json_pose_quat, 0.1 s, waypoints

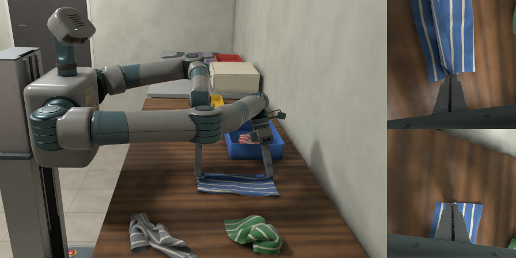R 761 -30 39, 21 -32 -92, -2 -95 32, 2. L 498 -37 37, -1 -32 -95, -2 -95 32, 2. Base. Camera 449 -1204 676, 2 93 -37, 100 -2 2
{"right": {"position": [0.761, -0.030, 0.039], "rotation": [0.162, 0.981, 0.006, 0.106], "gripper": 0.002}, "left": {"position": [0.498, -0.037, 0.037], "rotation": [0.164, 0.986, -0.012, -0.002], "gripper": 0.002}, "base": [0.000, 0.000, 0.000]}

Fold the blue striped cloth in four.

{"right": {"position": [0.761, -0.015, 0.024], "rotation": [0.168, 0.980, 0.007, 0.109], "gripper": 0.000}, "left": {"position": [0.497, -0.023, 0.021], "rotation": [0.168, 0.986, -0.012, -0.003]}, "base": [0.000, 0.000, -0.001]}
